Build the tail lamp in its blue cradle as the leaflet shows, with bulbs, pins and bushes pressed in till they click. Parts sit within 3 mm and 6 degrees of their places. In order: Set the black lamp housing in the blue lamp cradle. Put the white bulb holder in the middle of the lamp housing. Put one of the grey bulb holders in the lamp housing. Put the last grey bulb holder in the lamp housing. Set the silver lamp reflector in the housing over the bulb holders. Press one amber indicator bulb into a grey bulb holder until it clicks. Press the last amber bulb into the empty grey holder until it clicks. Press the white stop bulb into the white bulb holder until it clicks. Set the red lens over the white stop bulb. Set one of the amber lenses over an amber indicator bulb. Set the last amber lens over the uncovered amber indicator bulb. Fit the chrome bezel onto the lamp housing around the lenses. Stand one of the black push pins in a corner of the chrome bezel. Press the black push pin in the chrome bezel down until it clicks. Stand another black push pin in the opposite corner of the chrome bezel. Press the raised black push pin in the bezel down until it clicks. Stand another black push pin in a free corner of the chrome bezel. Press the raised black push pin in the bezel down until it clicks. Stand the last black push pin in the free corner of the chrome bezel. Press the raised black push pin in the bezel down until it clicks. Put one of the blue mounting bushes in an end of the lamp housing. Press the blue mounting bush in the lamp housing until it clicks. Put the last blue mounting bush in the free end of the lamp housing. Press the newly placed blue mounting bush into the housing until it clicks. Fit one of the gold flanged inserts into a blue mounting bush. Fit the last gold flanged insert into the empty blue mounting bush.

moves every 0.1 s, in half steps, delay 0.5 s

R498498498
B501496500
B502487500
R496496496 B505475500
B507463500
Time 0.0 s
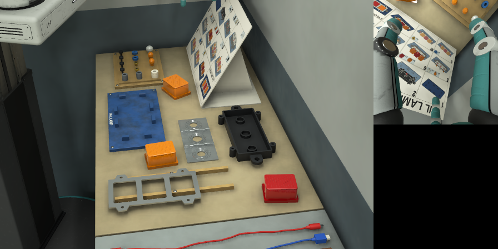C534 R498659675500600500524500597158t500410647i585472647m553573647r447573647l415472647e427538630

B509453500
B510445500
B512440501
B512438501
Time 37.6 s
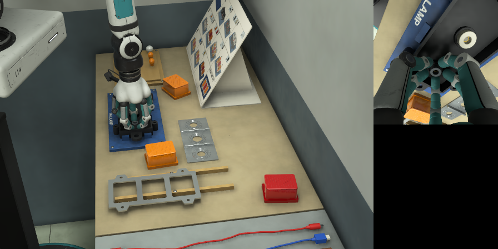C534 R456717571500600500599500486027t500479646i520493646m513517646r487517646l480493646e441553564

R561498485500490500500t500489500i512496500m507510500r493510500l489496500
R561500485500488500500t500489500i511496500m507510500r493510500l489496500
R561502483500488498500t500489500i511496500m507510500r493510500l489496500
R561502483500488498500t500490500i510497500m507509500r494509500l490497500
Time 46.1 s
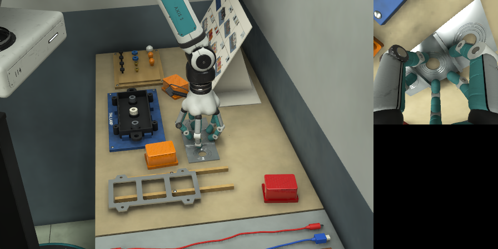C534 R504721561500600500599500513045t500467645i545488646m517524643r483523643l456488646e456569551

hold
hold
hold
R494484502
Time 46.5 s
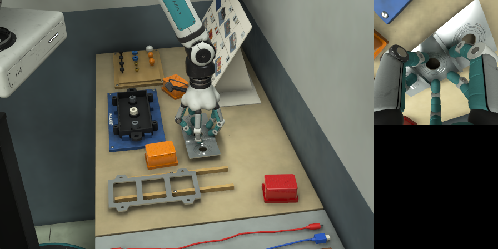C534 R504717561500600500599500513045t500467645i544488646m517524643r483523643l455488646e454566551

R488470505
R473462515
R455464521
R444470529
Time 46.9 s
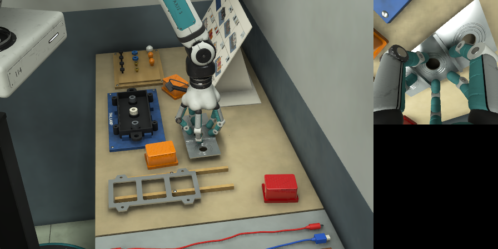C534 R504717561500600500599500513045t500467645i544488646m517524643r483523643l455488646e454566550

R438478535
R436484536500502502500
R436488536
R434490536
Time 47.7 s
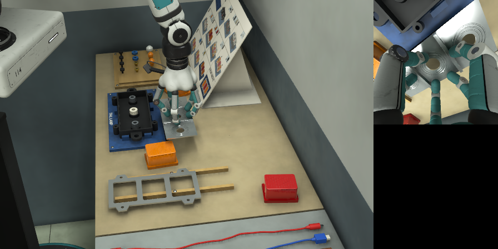C534 R485707572500600499599500513045t500467645i544488646m517524643r483523643l455488646e443552557

R434498536
R438504533
R448512529
R465520518
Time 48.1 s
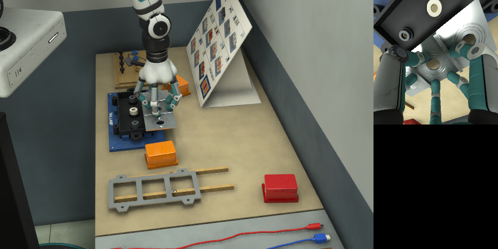C534 R471706580500600500599501512044t500467645i544488646m517524643r483523643l455488646e437548564

R479520509
R490512501
hold
hold
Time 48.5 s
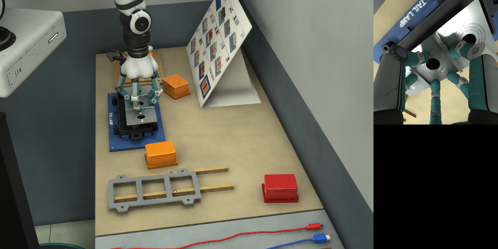C534 R458707588499600500599501512044t500467645i544488646m517524643r483523643l455488646e432548570

R498506500
R498512500
R498514500500502502500
R500514498
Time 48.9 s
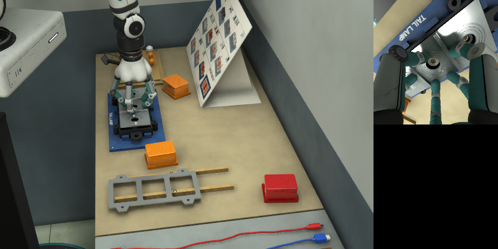C534 R456710589499600500599501512044t500467645i544488646m517524643r483523643l455488646e433550573

R500514498
R498512498
hold
R498500500
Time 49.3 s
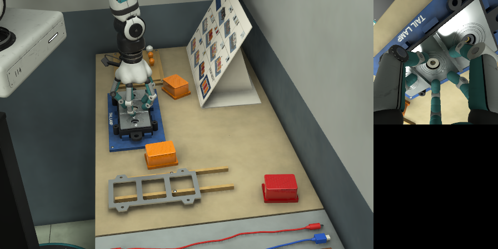C534 R456712589499600500599501512044t500467645i544488646m517524643r483523643l455488646e434551573

hold
hold
Ri505499500l495499500
Ri505498501l495498501
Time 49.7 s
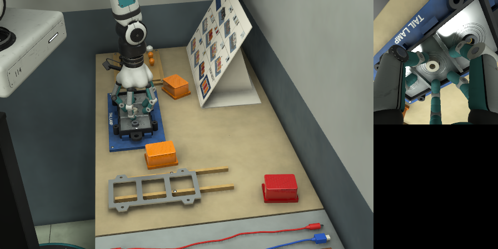C534 R456715589498600500599502511044t500467645i544488646m517524643r483523643l455488646e436554574

Ri505498501l495498501
Ri505498500l495498500
hold
Rl496498500
Ri502500500l496498500
Ri501500500l496498500
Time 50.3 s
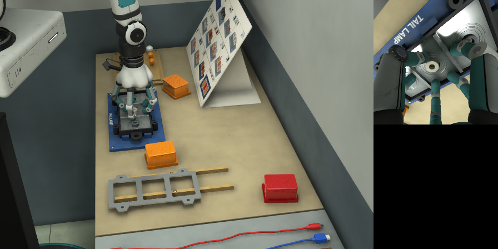C534 R456715589498600500599502511044t500467645i548487647m517524643r483523643l452487646e436554575

Rl497499500
Rl499500500
Rl501501500
Rl503502500
R498496498t500497502i498498500m503504503r497504503l502498500
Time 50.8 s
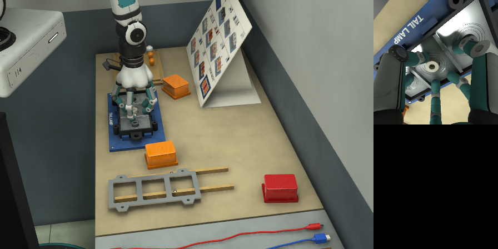C534 R456715589498600500599502511044t500467645i552485646m517524643r483523643l448485646e436554575

R498482500t500500502i494499500m501501503r499501503l505499500
R498466506t500505502i491501500m499498503r501498503l507500500
R500460528500496500500t500509500i489503500m495493501r504494501l510503500
R503464554500494500500t500505500i489504500m498497500r502497500l511503500
R506474580500492500500t500505500i489504500m497496500r503496500l511503500
R509482597500488500500i489504500l511503500
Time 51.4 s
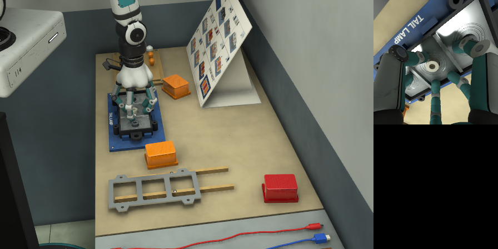C534 R456715589498600500599502511048t500466646i551484647m518526645r482525645l448484646e436554574

R508488603500484500500i489503500l511504500
R510490605500484500500i489503500l511504500
R510492603502482498500i495501500l511504500
R508494603502482498500i495502500l505502500
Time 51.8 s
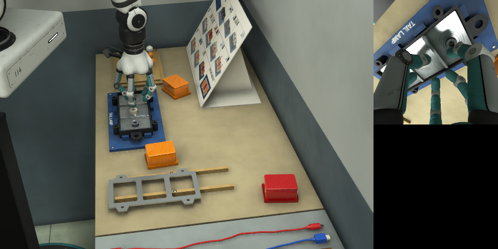C534 R457707600498600500599502515037t500474647i538488647m516522647r484521646l460487646e429549577

R508494603502482498500l505501500
R510494605502482498500
R510496605502484500500
R508500603502486500500
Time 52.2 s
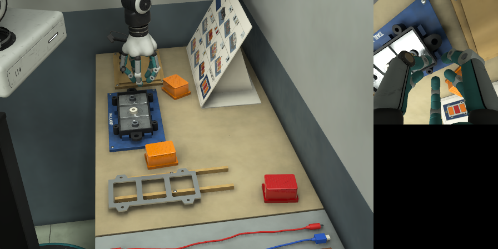C534 R459705621498600499597502525032t500476647i527491647m514520647r486519647l471491647e426552584

R508506599502486498500
R507514589500488498500
R505520562
R502522534502498500500
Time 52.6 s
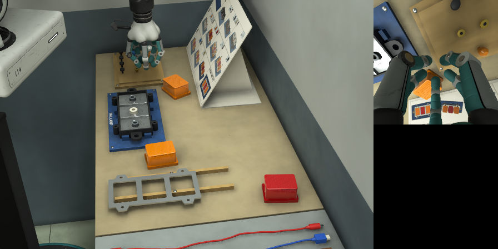C534 R461704647499600500592501539032t500476647i523493647m514520647r486519647l477492647e423562596

R499514512
hold
hold
hold
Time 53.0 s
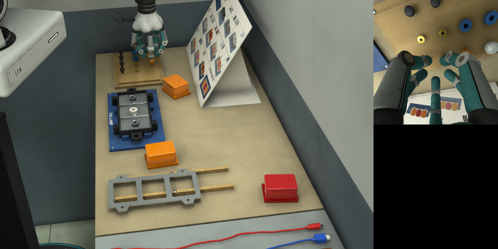C534 R463707664500600499589501546032t500476647i523493647m514520647r486519647l477492647e422571602

R500512498
R500526498
R500530498
R500524498
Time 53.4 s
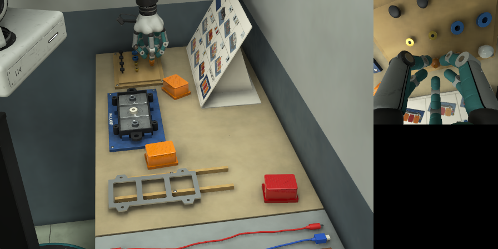C534 R463710667500600500588500547032t500476647i523493647m514520647r486519647l477492647e423576605

R498514498
hold
hold
hold
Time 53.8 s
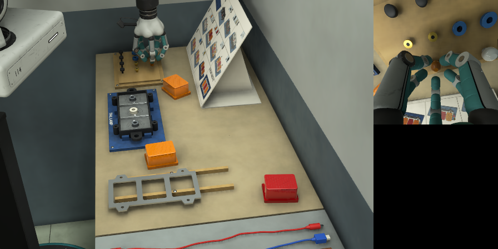C534 R463713667500600500588500547032t500476647i523493647m514520647r486519647l477492647e423579605

Rt500504500i496501500m498497500r502497500l503502500
Rt500507500i493502500m496494500r504494500l507503500
Rt500508500i490503500m494492500r504494500l507503500
Ri494502500m497495500
Rt500505500i495502500m497495500r503496500l505502500
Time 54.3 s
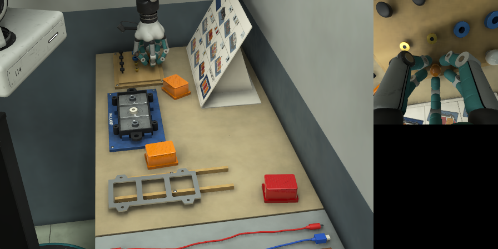C534 R463716667500600500588500547032t500476647i523493647m514520647r486519647l477492647e424581606

Rt500505497i493502496m496494496r505494496l508502496
Rt500509494i487504491m491489491r509489491l514504491
Rt500512492i483505488m489485488r511485488l517505488
R498492498r510486490
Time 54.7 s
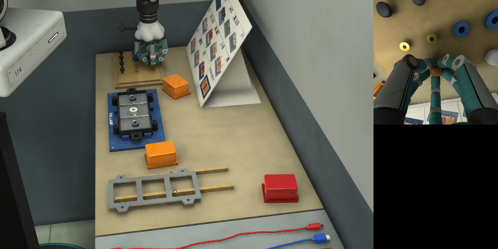C534 R463716667500600500588500547018t500483647i516495647m510514647r489514647l483495647e424581606

R498478498l516506490
R499464488
R496452470500502498500
R493450444500508500500
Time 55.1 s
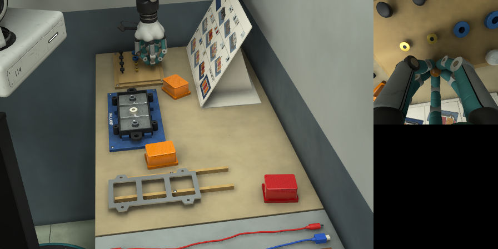C534 R463716667500600500588500547014t500485646i514495646m509512646r491512646l485495646e424581606

R491460419500512500500
R491472403500514500500
R492482397500516500500
R490490395498518500500
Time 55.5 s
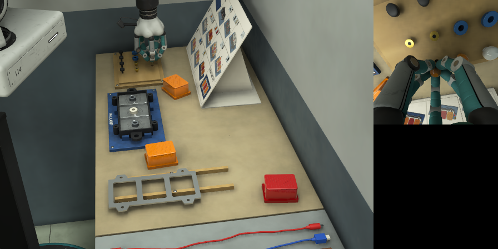C534 R463710664500600500589499546014t500485646i514496646m509512646r491512646l486495646e423574604

R488494395498520500500
R490494395500520500500
R490496393500520502500
R490498395498520502500
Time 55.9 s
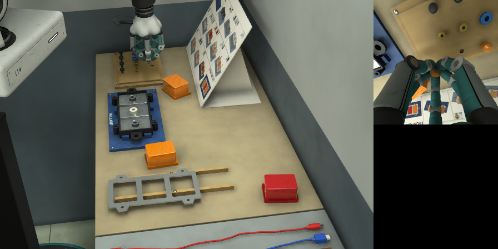C534 R462703645501600501593499537014t500485646i514496646m509512646r491512646l486495646e423560594

R490498395498520500500
R490500395500520500500
R488500395500520500500
R490500395498518500500
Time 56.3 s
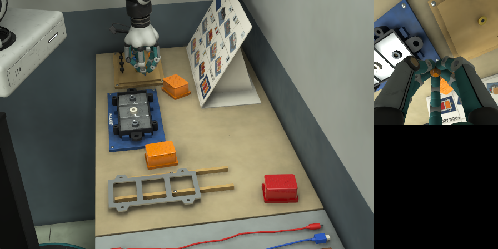C534 R460702622500600501597500522014t500485646i514496646m509512646r491512646l486495646e425551585

R490502395498518500500
R490508399498516500500
R489514405500512500500
R490518423500508500500
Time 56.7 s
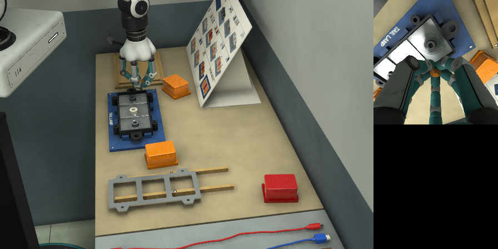C534 R458703600500600501600500507014t500485646i514496646m509512646r491512646l486495646e427546574

R493524450498506498500
R495520474
hold
R498500498500500500500
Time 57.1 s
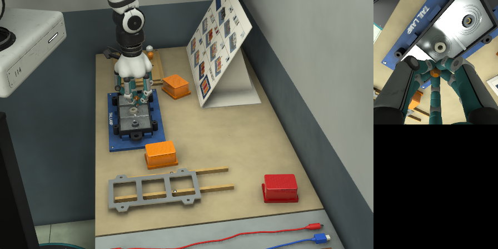C534 R457705578500600501600500496014t500485646i514496646m509512646r491512646l486495646e432544564

hold
R498498498
hold
R498502498
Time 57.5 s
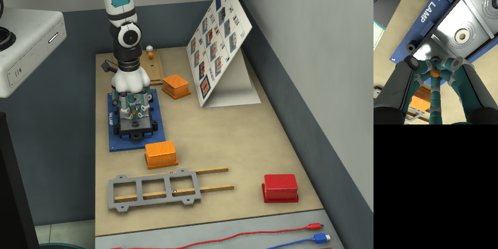C534 R456709571501600500600499493014t500485646i514496646m509512646r491512646l486495646e436546562

R498506500
R498510500
R498510500
R498508498
hold
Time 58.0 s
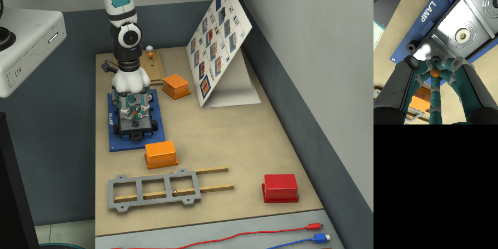C534 R456709571500600500600500493014t500485646i514496646m509512646r491512646l486495646e436546562

Ri484504491m491485490r511487490l516507490
hold
hold
R496502500
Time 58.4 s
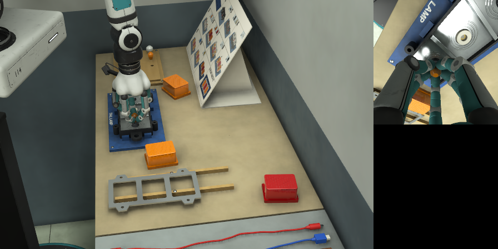C534 R456711571500600500600500493014t500485646i514496646m509512646r491512646l486495646e438549562

R498506500
R498508498
R498512498
R498514498
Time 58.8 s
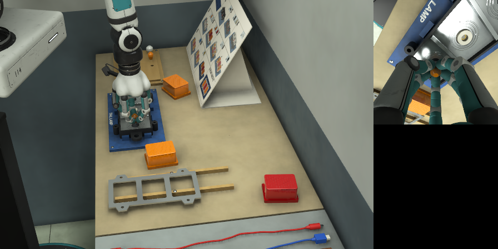C534 R456711571500600500600500493014t500485646i514495646m509512646r491512646l486496646e438549562

R498516498
R498508498i483506490m489486490l517505490
R498500498
R498500498
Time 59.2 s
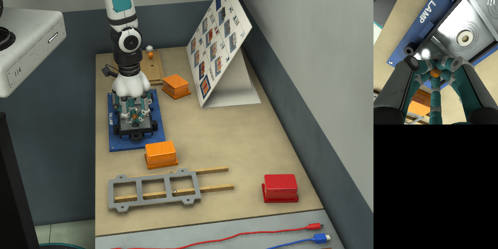C534 R456712571501600500600499493014t500485646i514495646m509512646r491512646l486496646e438549563

hold
hold
Rt500506497i491503495m495493495r505493495l509503495
Rt500499500i499500500m500499500r501500500l501500500
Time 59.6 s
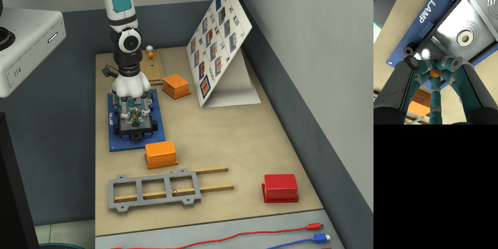C534 R456712571501600500600499493014t500485646i514495646m509512646r491512645l486495646e439550563

Ri501500500m501500500r500501500l499500500
Rm500501500
Rt500500499i501500499m500501499r500500499l499500499
Rt500499500m500501500r499501500
Rt500495500i504498500m503503500r497503500l496498500
Rt500495500i505498500m503504500r497504500l495498500
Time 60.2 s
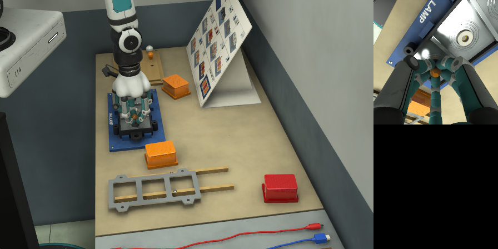C534 R456712571500600500600500493017t500483646i516495647m510513647r490514646l484495646e438549563

Rt500497500r498503500l496499500
hold
Rt500499501l499500501
hold
Rr500501501
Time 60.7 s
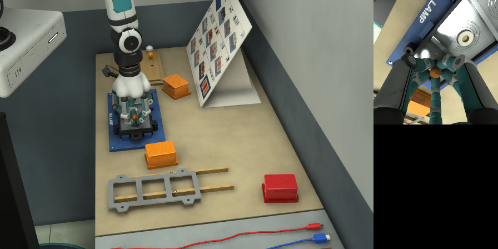C534 R456712571500600500600500493022t500481646i518494646m511515646r489515646l482494646e439550563

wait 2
R498478498t500498500i502500500m501502500r499501500l499499500
R498460500
R497456512
R498462528500498500500l499500500
R501470556500494502500
R503480582500490502500
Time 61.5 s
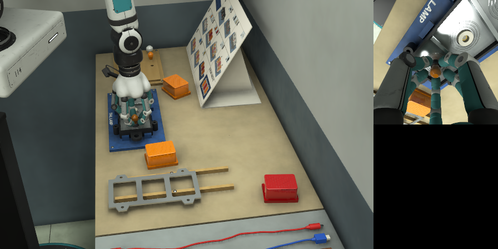C534 R456712571500600500600500493029t500478647i521493646m513518646r487519647l479493647e437548562

R504488598500486500500
R504494604500484500500
R504496604502482500500
R504498604502480500500
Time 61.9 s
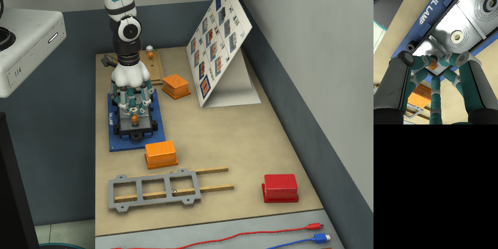C534 R456704574501600500600499494032t500476647i523493646m514519646r486519647l478492647e432543562

R504500604502480500500
R506500605502478500500
R506500605502478500500
R504502604500478500500
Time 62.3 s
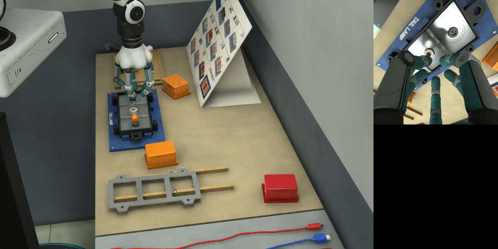C534 R457701597500600499600500505032t500476647i523493646m514520646r486519647l477493647e426545575

R504502604500478500500
R506502605502478500500
R506502605502480500500
R504504604502480500500
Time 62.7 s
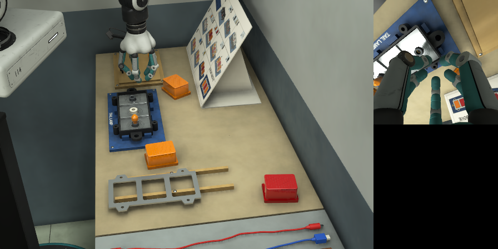C534 R459702621500600500598500521032t500476647i523493646m514520646r486519647l477493647e424551585

R504506604502482498500
R504508602502484498500
R504512598502486500500
R505518588502488500500
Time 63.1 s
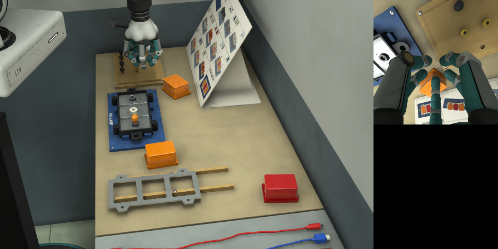C534 R460702641500600499594501535032t500476647i523493646m514520646r486519647l477493647e422558593

R503522562502492500500
R500524536
R499514514
hold
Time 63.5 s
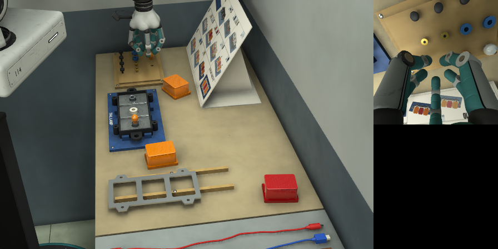C534 R461704664500600500588500547032t500476647i523493646m514520646r486519647l477493647e421570603

hold
R500498498
hold
R498500498
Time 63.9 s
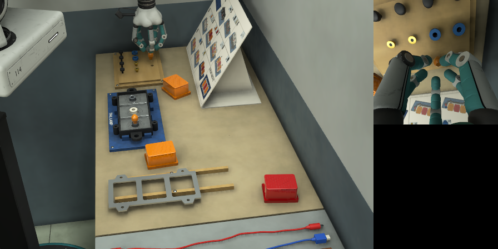C534 R461709679500600500585501553032t500476647i523493646m514520646r486519647l477493647e421584609

R498512498
R498526498500498498500
R500530498
R500522498500500500500
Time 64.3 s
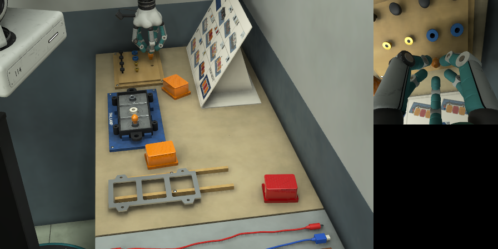C534 R462710680500600500585500553032t500476647i523493646m514520646r486519647l477493647e421584609

R500512498
hold
hold
hold
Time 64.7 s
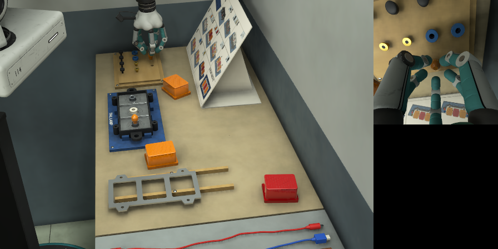C534 R462713680500600500585500553032t500476647i523493646m514520646r486519647l477493647e421587609

Rt500504500i498500500m498498500r502497500l503501500
Rt500507500i494502500m496495500r504494500l507502500
Rt500510500i491503500m494492500r506492500l510503500
Rt500505500i491503500m497496500r503495500l505502500
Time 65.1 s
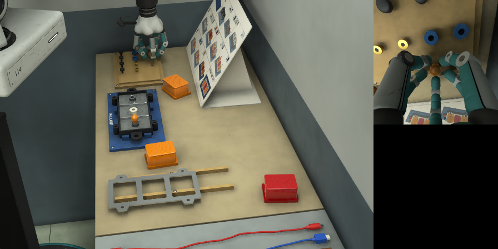C534 R462716680500600500585500553032t500476647i523493646m514520646r486519647l477493647e421590610

Rt500505500i495501500m497496500r503496500l505502500
Rt500503499i498500499m498497499r502496498l504501498
Rt500508496i492503495m494491495r507490494l511503494
Rt500512492i485505490m490486490r511485489l517505489
R498492498t500513492i484505489m490486489r511485488l517506489
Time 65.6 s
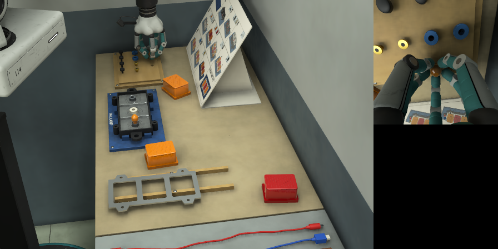C534 R462716680500600500585500553018t500484647i517495647m510514647r490514647l484495647e421590610

R498480498i484505490m489486489r511485488
R497468486
R494462464500502500500m490486490
R489464437500506500500
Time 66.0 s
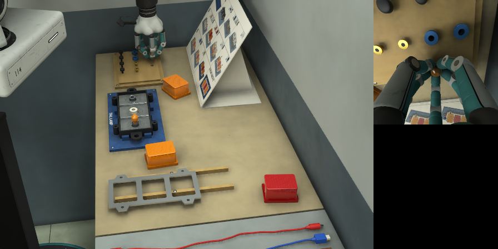C534 R462716680500600500585500553015t500485647i515495646m509513647r491513647l486495647e421590610

R485470415500508500500
R484478401500510500500
R484484397498512500500
R484488397498512500500
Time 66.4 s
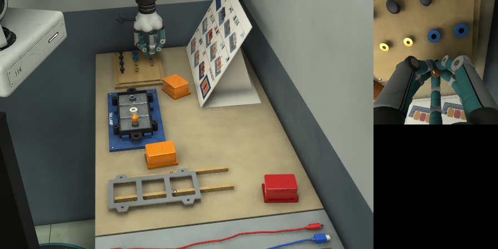C534 R461711676500600500585500553014t500485646i514495646m509513646r491512646l486495646e421582608

R484490399500512500500
R484492399500514500500
R484492399498514502500
R484494397498514502500
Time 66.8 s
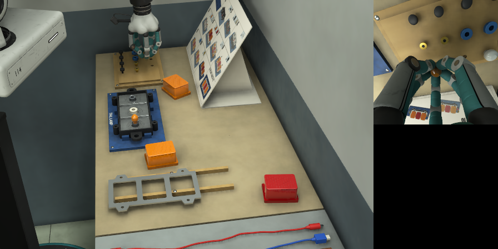C534 R459706659500600501588499547014t500485646i514495646m509513646r491512646l486495646e421569602

R484494397500512500500
R484500401500510500500
R483506407498508500500
R486514425498506500500
